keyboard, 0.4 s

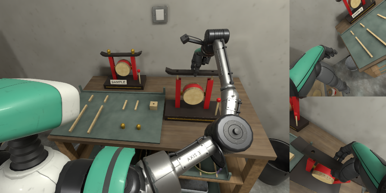R 194 408 699, -15 99 2, 13 0 99, 24, tips 15 23 124, 24 63 125, 6 62 126, -10 43 56, -22 42 51. L -556 404 550, 0 100 0, -15 0 -99, 96, tips 15 12 123, 21 -106 124, 4 -106 125, -12 -107 122, -28 -104 102. Base. Camera 1436, -5 61 79, 100 9 0

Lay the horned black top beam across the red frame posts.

R> f9 x15 thumb -1 0 0 index 0 0 -1
